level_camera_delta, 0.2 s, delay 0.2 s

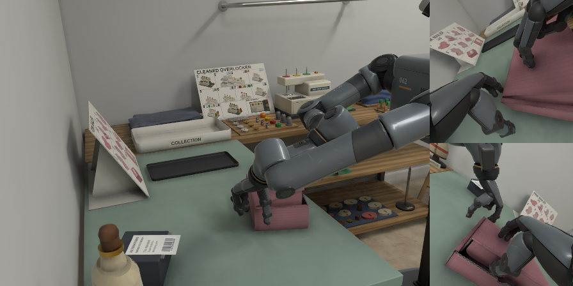R 182 480 979, -18 98 0, -98 -18 0, 57, tips 16 11 124, 27 82 125, 6 86 125, -13 41 62. L 78 522 893, 10 100 1, 64 -6 -77, 70, tips 16 -3 124, 27 -90 125, 6 -90 125, -13 -40 66. Base. Camera 581, -2 33 94, 100 5 0

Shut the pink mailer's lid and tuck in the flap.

R503514501500500473484t501510500i500494500m500492499r500500499 L495500499500500500499t500499500i500500500m500500500r500500500 B500500500
